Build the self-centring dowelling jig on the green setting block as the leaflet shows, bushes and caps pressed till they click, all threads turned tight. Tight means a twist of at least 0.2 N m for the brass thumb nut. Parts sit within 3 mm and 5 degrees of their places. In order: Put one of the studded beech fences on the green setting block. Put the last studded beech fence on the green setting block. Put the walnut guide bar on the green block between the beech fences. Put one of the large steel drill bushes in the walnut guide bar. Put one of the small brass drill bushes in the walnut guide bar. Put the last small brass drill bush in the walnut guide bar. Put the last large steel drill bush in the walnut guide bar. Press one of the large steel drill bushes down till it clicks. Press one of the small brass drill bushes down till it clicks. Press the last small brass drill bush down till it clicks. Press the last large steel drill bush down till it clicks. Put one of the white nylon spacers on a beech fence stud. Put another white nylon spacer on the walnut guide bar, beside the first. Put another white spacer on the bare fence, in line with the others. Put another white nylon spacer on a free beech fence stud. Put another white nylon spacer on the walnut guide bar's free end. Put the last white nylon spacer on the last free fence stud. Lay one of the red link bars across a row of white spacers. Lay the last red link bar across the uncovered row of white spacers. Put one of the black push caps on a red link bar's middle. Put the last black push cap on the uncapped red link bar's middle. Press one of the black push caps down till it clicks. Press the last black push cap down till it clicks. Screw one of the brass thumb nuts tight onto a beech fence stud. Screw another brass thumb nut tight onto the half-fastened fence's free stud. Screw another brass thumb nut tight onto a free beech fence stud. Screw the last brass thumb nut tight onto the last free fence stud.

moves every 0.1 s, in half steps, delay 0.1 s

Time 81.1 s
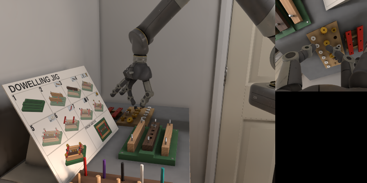C513 R497572504497600503423495564028t500473676i530624657m500524678r470622659e565446454

R467508586502528501500
R471518577501524503500r500504496
R477530560499518502500
R485540543499512502500
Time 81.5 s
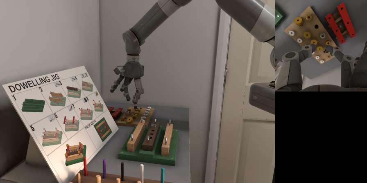C513 R490574524497600504439495579028t500473676i530624657m500524678r470622659e556457463

R491538525502508501500
R497528509502506501500e485522499
R498514499
R499506497
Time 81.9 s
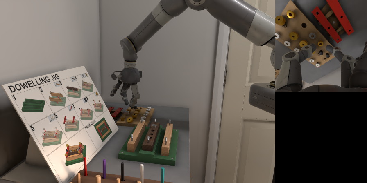C513 R488582530498600504445496583028t500473676i530624657m500524678r470622659e551464467

hold
hold
R502504501
R502512501
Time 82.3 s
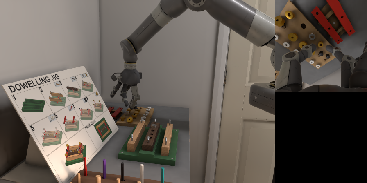C513 R488583530497600504445495583028t500473676i530624657m500524678r470622659e551465467

R502520501
R500522500
R500520500
R500514500
